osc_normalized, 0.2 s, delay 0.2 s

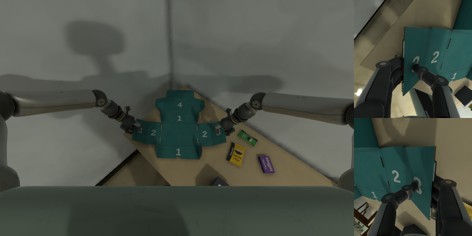R 493 -244 50, 1 35 -94, -3 -94 -35, 0, tips 0 2 141, 23 19 145, 0 19 146, -23 18 146. L 507 240 49, -1 -35 -94, -2 -94 35, 0, tips 0 8 144, 23 -10 146, 0 -10 147, -23 -15 145. Base. Head 0 57. Camera 126 0 774, 54 0 -84, 0 -100 0

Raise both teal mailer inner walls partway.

[0.004, 0.072, -0.014, -0.169, 0.001, 0.002, 1.00, 0.000, 0.000, 0.000, 0.000, 0.000, 0.008, 0.000, -0.006, -0.002, 0.000, 0.000, 0.000, 0.001, -0.098, 0.012, 0.149, -0.003, -0.010, 0.99, 0.000, 0.000, 0.000, 0.000, 0.000, 0.000, 0.000, 0.000, 0.000, 0.000, 0.000, 0.000, 0.000, 0.000, 0.000, 0.000, 0.000]
